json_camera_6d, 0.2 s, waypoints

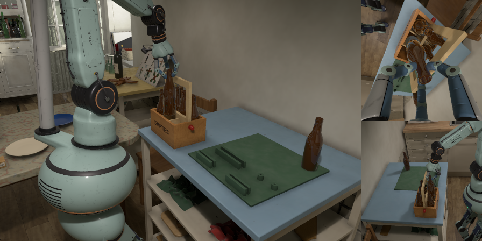R -52 -203 1210, 23 83 52, 80 -46 39, 23, tips 0 -20 146, 17 10 146, -17 9 145. Base. Camera 596, 1 -92 -39
{"arm": {"position": [-0.052, -0.203, 1.210], "rotation": [-0.560, -0.322, 0.764, 0.797, -0.462, 0.389], "gripper": 0.023, "thumb": [0.000, -0.020, 0.146], "index": [0.017, 0.010, 0.146], "middle": [-0.017, 0.009, 0.145]}, "base": [0.000, 0.000, 0.000]}

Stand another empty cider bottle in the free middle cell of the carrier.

{"arm": {"position": [-0.051, -0.193, 1.215], "rotation": [-0.560, -0.320, 0.764, 0.795, -0.466, 0.388], "gripper": 0.009, "thumb": [0.000, -0.009, 0.141], "index": [0.001, 0.002, 0.137], "middle": [-0.004, 0.003, 0.139]}, "base": [0.000, 0.000, 0.000]}
